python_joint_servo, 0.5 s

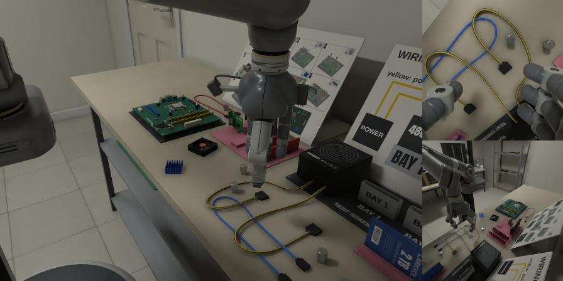R joints 91 62 79 99 -88 90 -68, 485 -356 111, 1 3 -100, 73 69 3, 75, tips 0 -51 176, 30 47 178, 0 47 178, -30 47 178. Torso joints 701. Camera 143 -760 434, 44 76 -47, 86 -51 -2
arm.servo_j([1.582, 1.077, 1.382, 1.729, -1.534, 1.573, -1.187])
arm.gripper.move(0.075)
arm.move_thumb(0.000, -0.051, 0.176)
arm.move_index(0.030, 0.047, 0.178)
arm.move_middle(0.000, 0.047, 0.178)
arm.move_ring(-0.030, 0.047, 0.178)
torso.move(0.701)

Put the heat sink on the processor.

arm.servo_j([1.555, 1.120, 1.264, 1.397, -1.551, 1.655, -1.316])
arm.gripper.move(0.074)
arm.move_thumb(0.000, -0.050, 0.176)
arm.move_index(0.030, 0.048, 0.178)
arm.move_middle(0.000, 0.048, 0.177)
arm.move_ring(-0.030, 0.048, 0.178)
